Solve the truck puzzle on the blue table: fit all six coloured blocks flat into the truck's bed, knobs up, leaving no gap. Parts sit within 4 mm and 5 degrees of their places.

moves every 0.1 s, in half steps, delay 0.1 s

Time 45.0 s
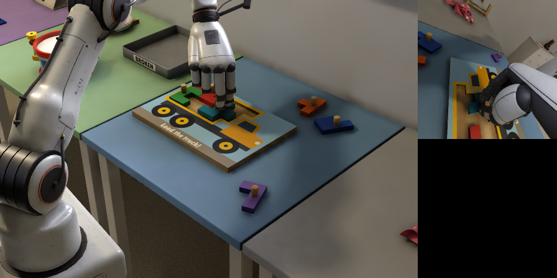C534 R501703596500600498516498401005t521552676i534575678m509581678r485561580l469559572e442616542

R499506494500502500500i499499499m500492496
R499504494t500509497
R499504494
R499502494
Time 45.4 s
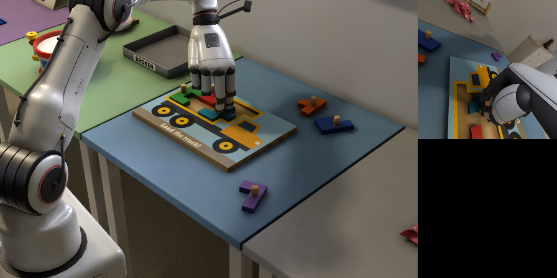C534 R501705596500600498515498401005t521552676i533575677m509581678r485561580l469559572e442616542

hold
Rt499507498i500499500m499493497
Rt499506498m499494497
hold
Rt499503499m500497499
Rt500501500i500501500m501500500
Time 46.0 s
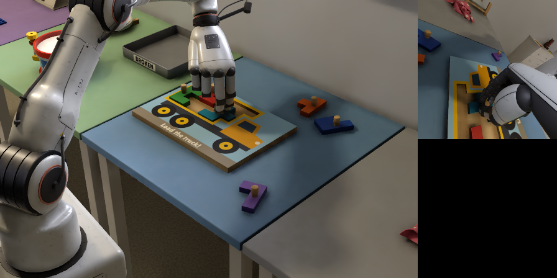C534 R501705595500600498515498401005t521551676i533575677m509581678r485561580l469559572e442616542

Rt500499500m500501500
Rt500499500i500502500m500502500
Rt500498500i500503500m500502500
R500496497t500497500i500504500m500503500
R500486497t500493500i500510500m500506500r500497504l501498504
R500468497t500495500i500510501r501496505l500498504
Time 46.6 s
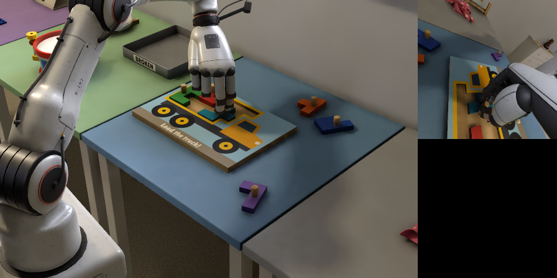C534 R501705595500600498515498401013t521548676i533580677m509584678r485561580l469559572e442616542

R505456497503498500500r500498509l501497508
R511456496503496500500r500499505l500499505
R526468493502490501500r500500504l501500505
R546486488500482500500r500500503l501500502
